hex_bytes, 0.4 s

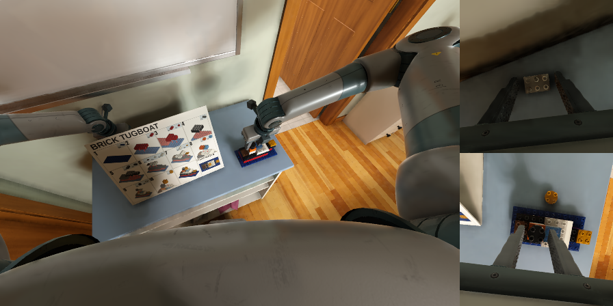R 100 614 384, -8 98 19, 93 0 37, 45. L -500 696 459, -5 95 30, 99 0 17, 68. Base. Head -5 61. Camera 716, 0 87 49, 100 0 0

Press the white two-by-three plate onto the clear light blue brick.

7FA8007FB800800800A6A7FB7FE8028037FF7F2775800800800800800
